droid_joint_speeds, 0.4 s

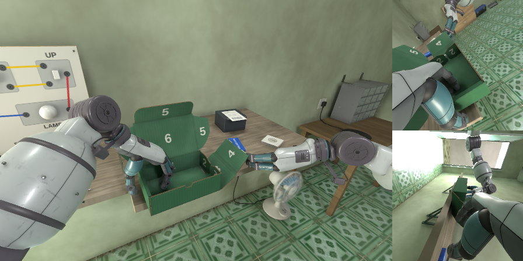R joints 125 75 -67 114 108 -31 -82, 838 -273 871, 88 14 -46, -9 99 13, 61, tips 21 15 153, 30 97 155, 6 96 154. L joints 135 30 -65 73 104 -91 -43, 892 92 847, 2 9 -100, -1 100 9, 66, tips 22 -15 153, 30 -101 155, 6 -102 154. Torso joints 96. Base. Camera 454 161 1250, 79 -40 -46, -44 -90 2

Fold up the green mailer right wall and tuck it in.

[0.08, -0.35, 0.16, -0.43, 0.60, -0.61, -0.06, 0.55, -0.002, 0.005, 0.003, 0.000, 0.008, 0.002, -0.001, 0.008, 0.002, 0.00, 0.00, 0.00, 0.00, 0.00, 0.00, 0.00, 0.42, 0.000, 0.000, 0.000, -0.001, -0.002, 0.000, 0.000, 0.000, 0.000, 0.000, 0.000, 0.000, 0.000]
